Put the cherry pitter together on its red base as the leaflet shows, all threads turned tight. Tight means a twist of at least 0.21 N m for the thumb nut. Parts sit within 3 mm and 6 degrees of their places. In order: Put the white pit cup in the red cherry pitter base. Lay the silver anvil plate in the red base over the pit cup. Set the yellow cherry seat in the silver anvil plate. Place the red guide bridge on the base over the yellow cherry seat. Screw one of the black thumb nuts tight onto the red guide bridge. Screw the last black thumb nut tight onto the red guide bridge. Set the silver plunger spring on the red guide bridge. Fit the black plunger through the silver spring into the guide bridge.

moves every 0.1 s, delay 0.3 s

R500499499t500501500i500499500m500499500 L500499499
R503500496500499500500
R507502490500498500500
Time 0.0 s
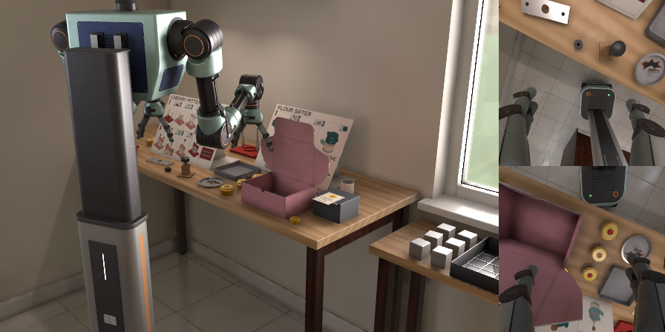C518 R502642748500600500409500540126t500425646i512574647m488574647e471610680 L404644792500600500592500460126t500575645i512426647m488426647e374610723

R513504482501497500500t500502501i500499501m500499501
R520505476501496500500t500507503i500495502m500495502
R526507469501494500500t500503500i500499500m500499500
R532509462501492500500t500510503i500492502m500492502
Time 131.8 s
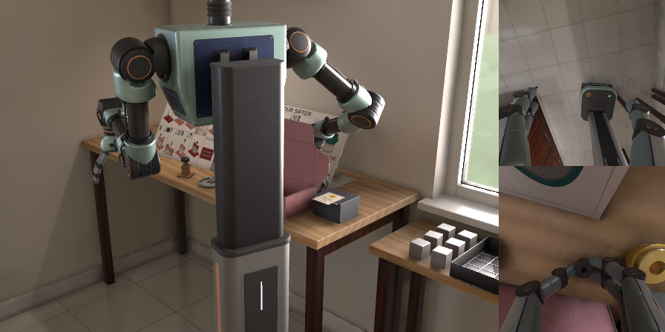C518 R561685739500600500587500450017t500483644i512517646m488516645e592592675 L385651698500600500589500546126t500575645i512426647m488426647e421617631

R501464523500468500500
R501463526500462500500
R501465525500461500500
R500466524500460500500t500514495m500490497
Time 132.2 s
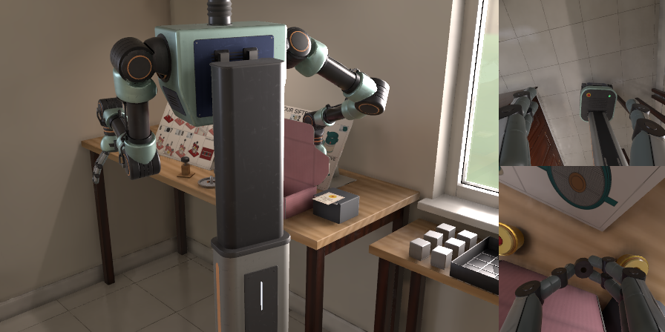C518 R561674744500600500596499473017t500483644i512517646m488516646e597582681 L385651698500600500589500546126t500575645i512426647m488426647e421617631

R500469521500461500500i500487496
R500471519500460500500
R501474517500460500500i500488496
R500476516500460500500t500513495m500490497
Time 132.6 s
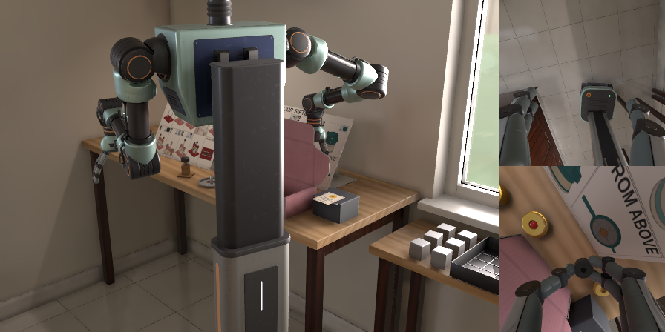C518 R561660755501600500596499529017t500483644i512517646m488516646e599572691 L385651698500600500589500546126t500575645i512426647m488426647e421617631

R500477515500460500500t500512495i500489496m500491497
R499477515500461500500t500511496i500490496m500492497
R500475515500460500500
R500474515500459500500t500510496m500493497
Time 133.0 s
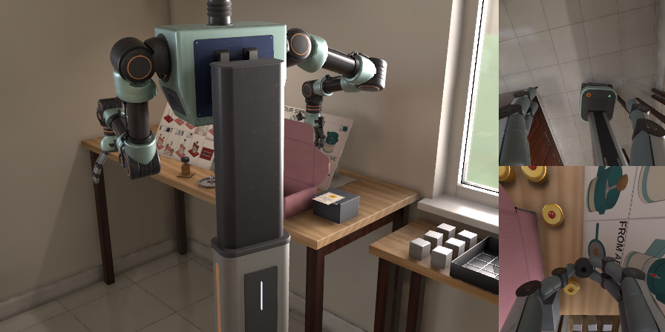C518 R562649763501600500564499577017t500483645i512517646m488516646e599567696 L385651698500600500589500546126t500575645i512426647m488426647e421617631

R500473516500460500500i500491497
R501471517500460500500
R502469518500460500500
R503467518500460500500
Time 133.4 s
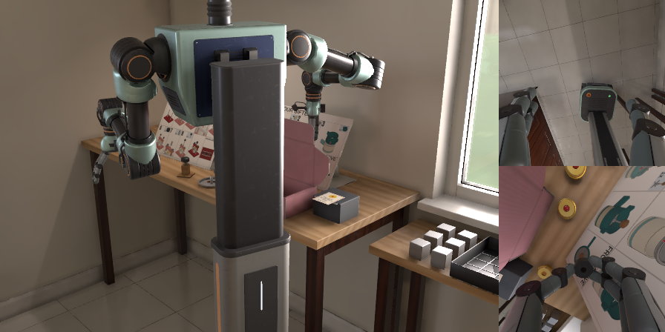C518 R562641769500600501518499598017t500483645i512517646m488516646e597567699 L385651698500600500589500546126t500575645i512426647m488426647e421617631

R504465519500460500500t500512496i500490497m500492498
R506463520501460500500
R506463519500461500500
R506466517500465500500
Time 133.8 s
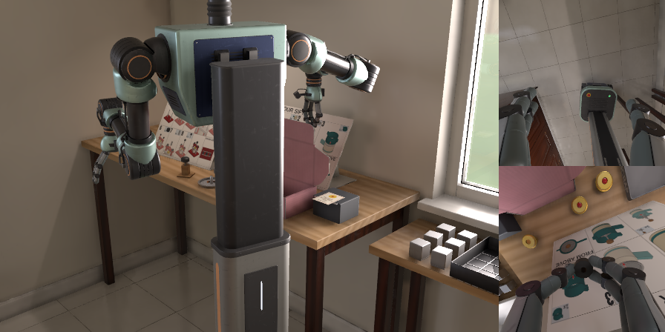C518 R563628778500600500460500592017t500482645i512517646m488516646e593570704 L385651698500600500589500546126t500575645i512426647m488426647e421617631

R504471514500470500500t500510496m500493497
R503478510500478500500t500509497i500490497m500494498
R503483506500485500500t500508497i500491497m500495498
R502490502501492499500
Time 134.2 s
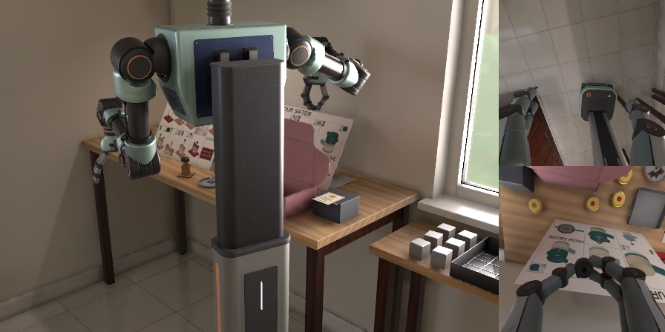C518 R566612788499600500415499553017t500483645i512518647m488516646e586572711 L385651698500600500589500546126t500575645i512426647m488426647e421617631

R500496499501497499500t500508497m500496499
Rt500507497i500492497
R500499498
R500499498500500500500
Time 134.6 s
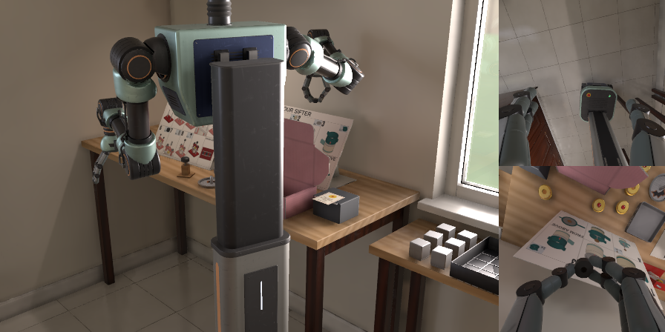C518 R567606791499600500407499537017t500483645i512518647m488516646e582572716 L385651698500600500589500546126t500575645i512426647m488426647e421617631

Rt500508497 B504501500
B510504499
B517507498
Rt500505498i500493497m500499499 B524510497
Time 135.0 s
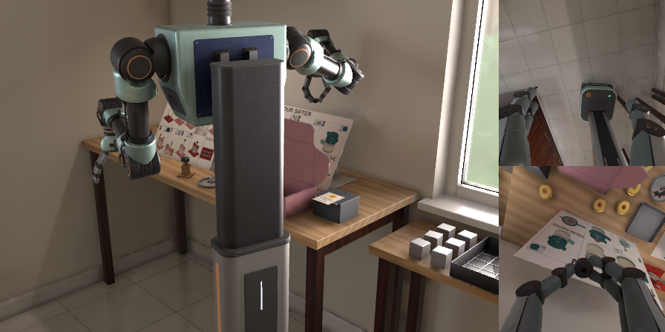C518 R567607790499600500407499536017t500483645i512518646m488516646e582572716 L385651698500600500589500546126t500575645i512426647m488426647e421617631

B532512496
Ri500493498 B538514495
Rt500507498m500498500 B544517495
Rt500508497i500492497m500497499 B549519494
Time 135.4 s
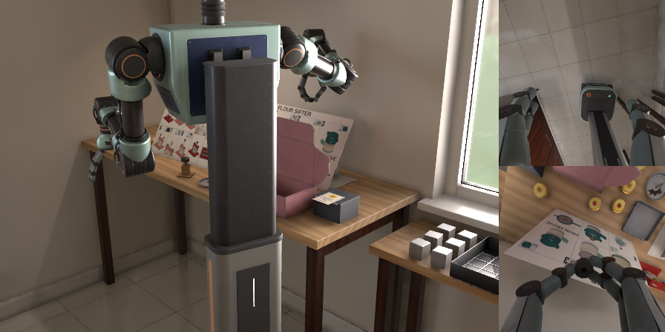C518 R562606795499600500407499537017t500482645i512518646m488515646e577572720 L379651704500600500589500546126t500575645i512426647m488426647e415617636

Ri500491497m500496499 B554520494
B558522493
B561523493
B564525492
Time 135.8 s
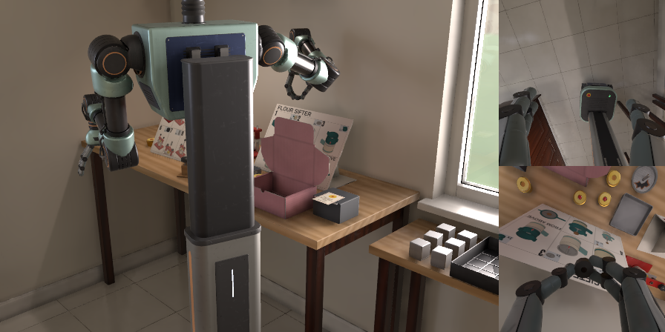C518 R549607808499600500408499538018t500483645i512518646m488516646e564572731 L365651720500600500590500544126t500575645i512426647m488426647e401617650

B565525493
R500498498m500495498 B567526492
Rt500509497 B567525492
Ri500491497 B567525492
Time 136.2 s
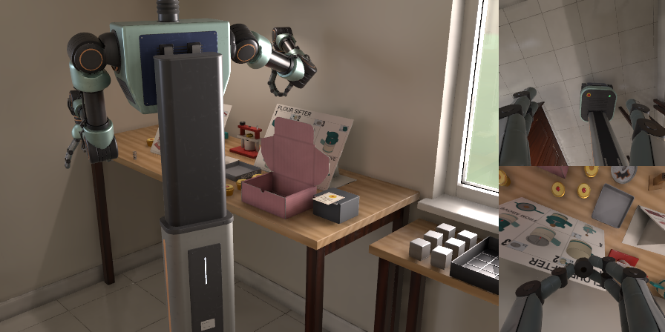C518 R534607823499600500408499540018t500482645i512518646m488517646e546572748 L349652739500600500590500543126t500575645i512426647m488426647e382617670

Rm500494498 B565524493
Rt500510496i500490497 B563524493
B559522493
B557521493
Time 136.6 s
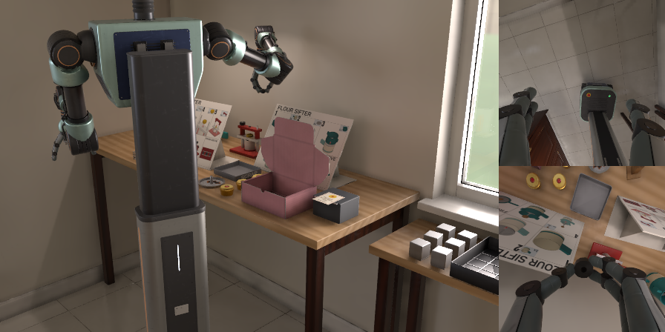C518 R514606845499600500409499542018t500483645i512518646m488517646e527572767 L327651765500600500591500540126t500575645i512426647m488426647e361617693

Rm500493498 B552520494
B546518494
Rt500511496i500489496 B541516495
B533513496
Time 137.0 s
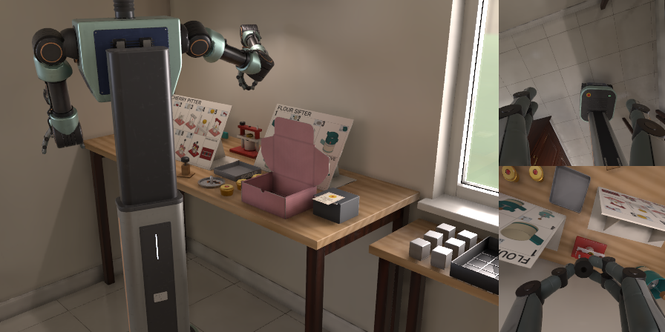C518 R499606862499600500410499544018t500483645i512518646m488517646e510572784 L310651786500600500592500539126t500575645i512426647m488426647e342617713

B528511497
B520508498
B513505498
B506502499
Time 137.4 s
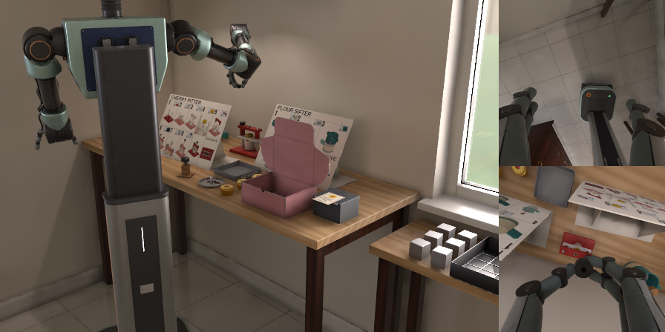C518 R490607873499600500411499545017t500483645i512518646m488516646e498572796 L300652799500600500593500537126t500575645i512426647m488426647e329618728

hold
hold
hold
hold
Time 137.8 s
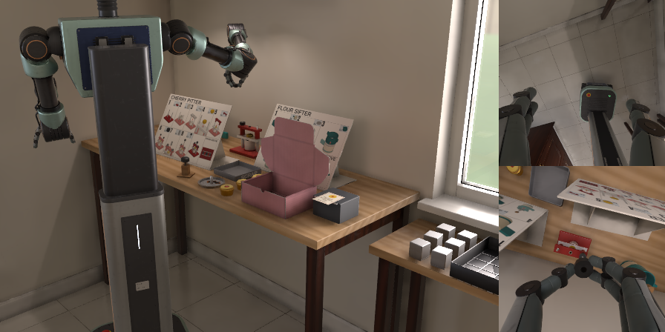C518 R486606877499600500411499546017t500483645i512518646m488516646e494572800 L296652804500600500593500537126t500575645i512426647m488426647e325618733

hold
hold
hold
hold
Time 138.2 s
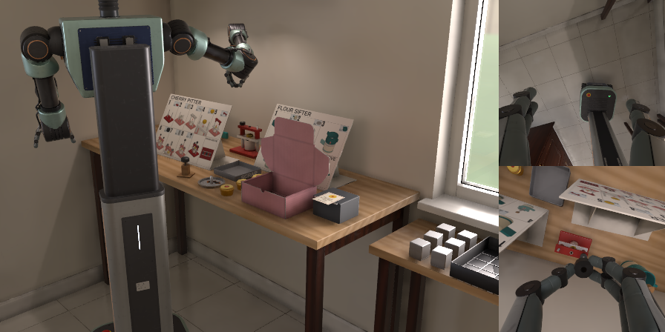C518 R487606876499600500411499546017t500483645i512518646m488516646e494572800 L297651803500600500593500537126t500575645i512426647m488426647e325617733

R503503497500495500500 L500499498
R505509497500489500500
R508516497500482500500
R511521498501477500500
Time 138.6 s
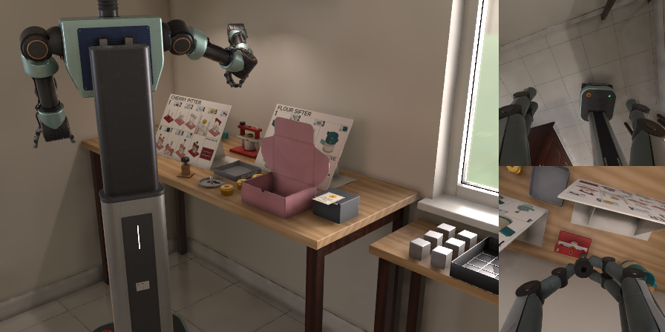C518 R486607876499600500411499545017t500483645i512518646m488516646e494572800 L296651804500600500593500537126t500575645i512426647m488426647e325617733

R515528497501470500500
R518532496500465500500
R519534496500463500500
R518534497501462500500
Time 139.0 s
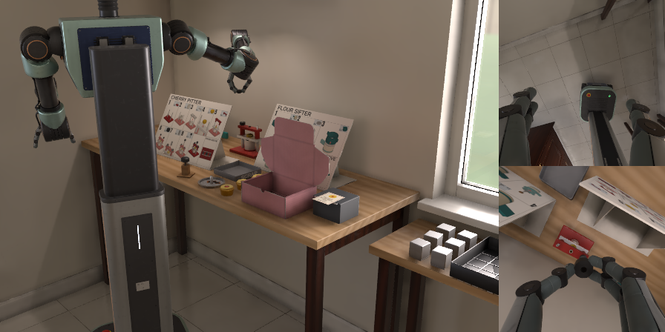C518 R490615876499600500402499518017t500483645i512518646m488516646e495573798 L296651804500600500593500537126t500575645i512426647m488426647e324617733

R518535497501462500500
R517533497500463500500
R515530496500467500500
R512523497501473500500
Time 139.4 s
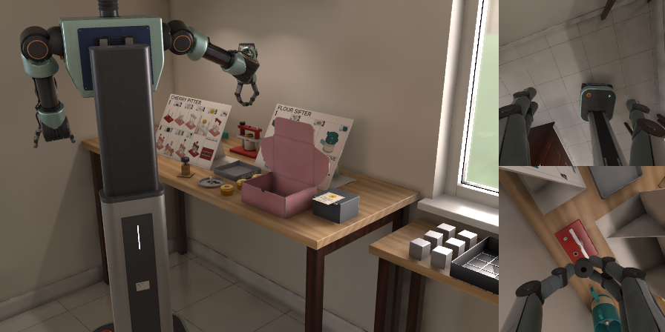C518 R498628875499600500404499471017t500483645i512518646m488516646e496575796 L296651804500600500593500537126t500575645i512426647m488426647e324617733

R510517497501479499500
R507511498501486499500
R503505498500493500500
R501501498500497500500
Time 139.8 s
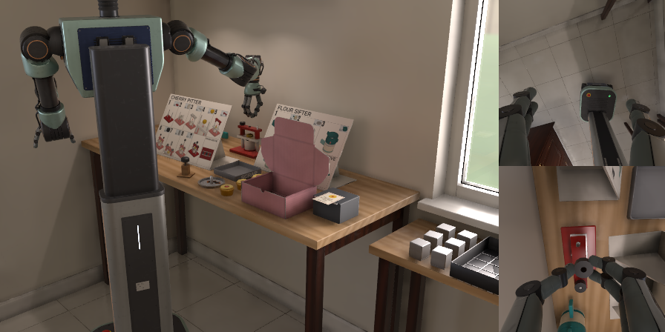C518 R505642874499600499431499428017t500483645i512518646m488516646e493579796 L296651804500600500593500537126t500575645i512426647m488426647e324617733

hold
hold
hold
hold
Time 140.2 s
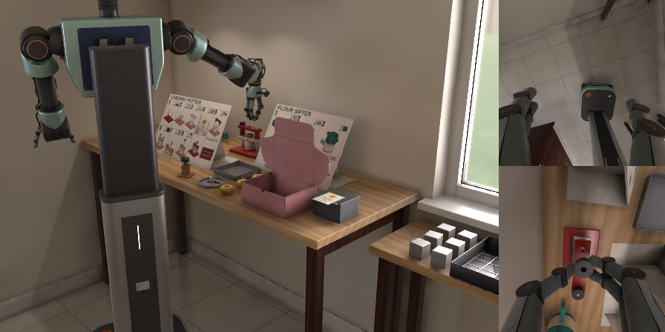C518 R507645874499600499439499421017t500483645i512518646m488516646e492580797 L296651804500600500593500537126t500575645i512426647m488426647e324617733

hold
R501501497
R503503496
R504505494
R504504494
R504505494
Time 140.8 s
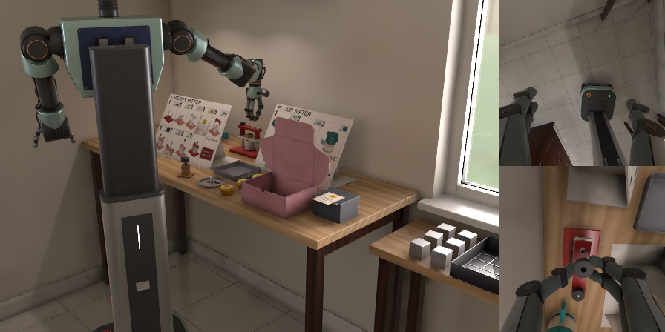C518 R507646874499600499439499421017t500483645i512518646m488516646e492580796 L296651804500600500593500537126t500575645i512426647m488426647e324617733

R504505495
R502504496
R500504498
R499504499
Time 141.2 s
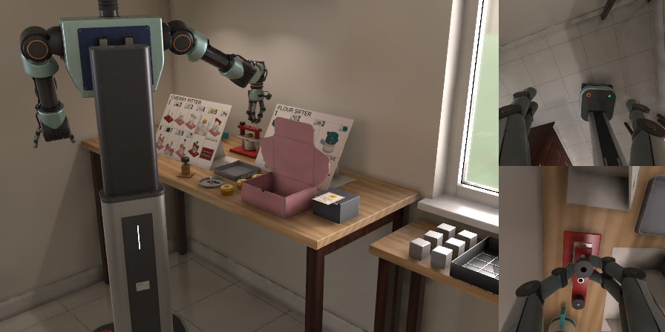C518 R509648872499600499439499421017t500483645i512518646m488516646e493580795 L296651804500600500593500537126t500575645i512426647m488426647e324617733

R499503499
R499502498
R499502498
hold
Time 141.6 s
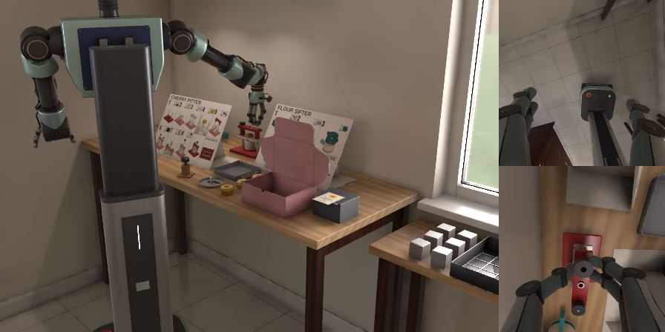C518 R510651872499600499439499421017t500483645i512518646m488516646e492581795 L296651804500600500593500537126t500575645i512426647m488426647e324617733

hold
hold
R500501498
R500503498
R499504498501500499500
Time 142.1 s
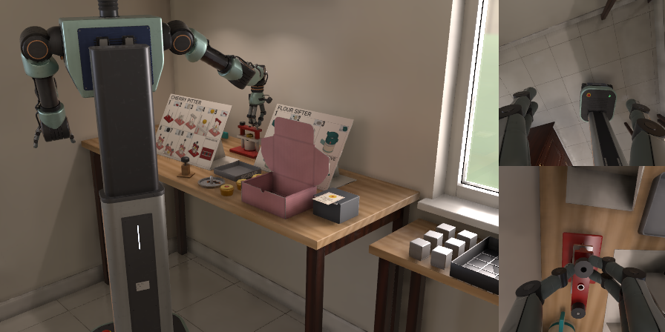C518 R510652872499600499439499421017t500483645i512518646m488516646e492581796 L296651804500600500593500537126t500575645i512426647m488426647e324617733

R499503498501504499500
R500501498501523500500
R500500498501545500500
R500500498500556500500
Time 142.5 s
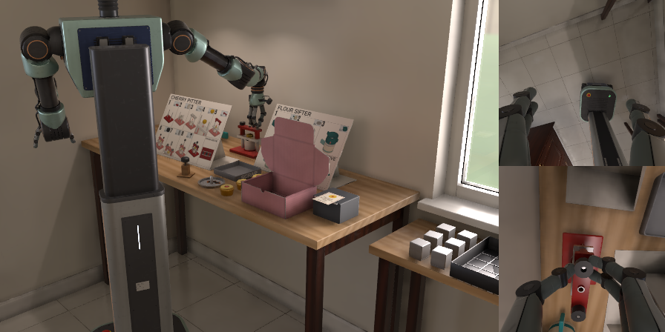C518 R510653872500600500439499421017t500483645i512518646m488516646e491582795 L296651804500600500593500537126t500575645i512426647m488426647e324617733

R500500498500559500500
R500500497500559500500
R499500497500558500500
R499500497500558500500
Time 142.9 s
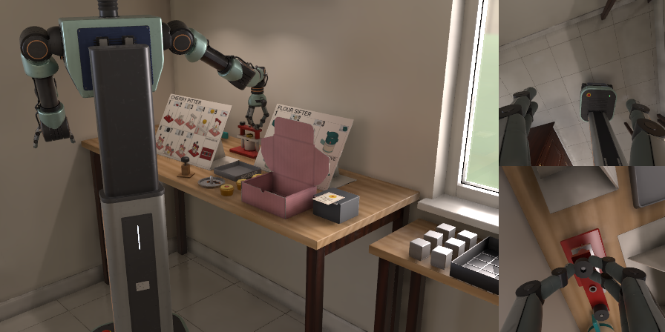C518 R510654872500600500407500463017t500483645i512517646m488516646e492582795 L296651804500600500593500537126t500575645i512426647m488426647e324617733

R499500497500558500500
R498500497500559500500
R498500497500559500500
R498500498500558501500
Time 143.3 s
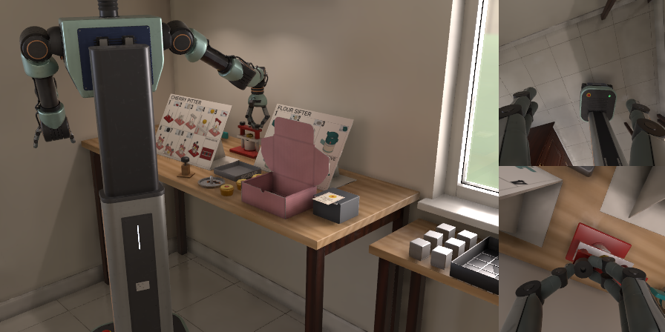C518 R510654871500600501411500545017t500483645i512517646m488516646e492582794 L296651804500600500593500537126t500575645i512426647m488426647e324617733

R497500498500560501500
R497500498500560500500
R497500499500559500500
R497500499500558500500
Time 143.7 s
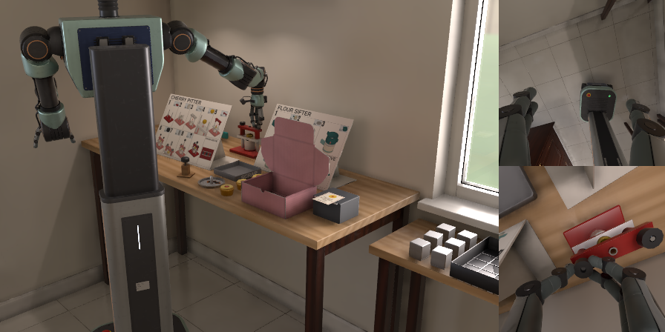C518 R510654871500600501474499596017t500482645i512517646m488516646e493582794 L296651804500600500593500537126t500575645i512426647m488426647e324617733

R497500500500558501500
R497500500500558501500
R498499500500560500500
R498499500500559500500
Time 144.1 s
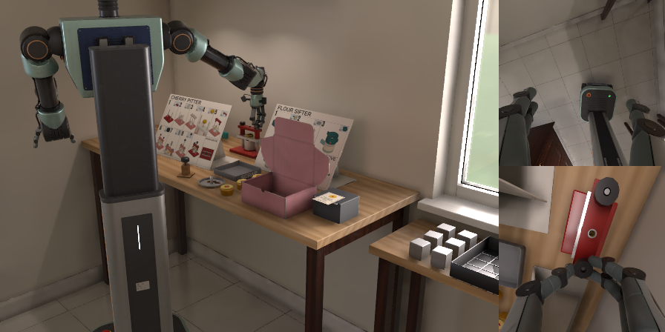C518 R510654871501600500556499583017t500483645i512517646m488516646e493582793 L296651804500600500593500537126t500575645i512426647m488426647e324617733

R498500501500558500500
R498499501500558500500
R499499501501557500500
R499500501501559500500
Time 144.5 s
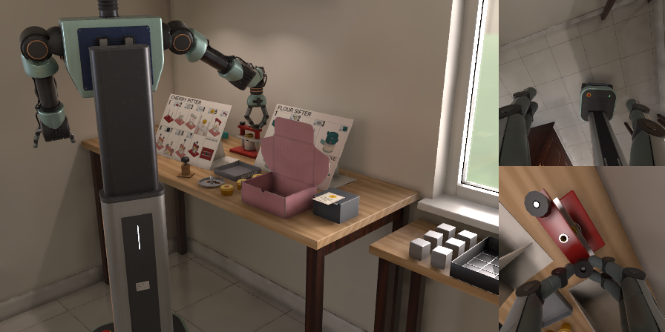C518 R509654871500600500597500523017t500483645i512517646m488516646e492582794 L296651804500600500593500537126t500575645i512426647m488426647e324617733

R500499501500558500500
R500499500500558500500
R500499500500554500500t500508497i500492498m500495499
R500499500501534500500t500503499i500497499m500498499
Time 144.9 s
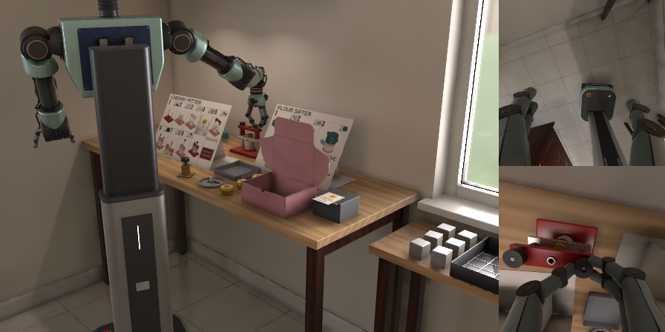C518 R509654871500600500576500434017t500483645i512517646m488516646e492582794 L296651804500600500593500537126t500575645i512426647m488426647e324617733

R500499499501514500500t500499500i500501500m500501500
Rt500498500i500502500m500502500
Rt500497500i500503500m500503500
R499500499500499500500t500496500i500503500m500504500
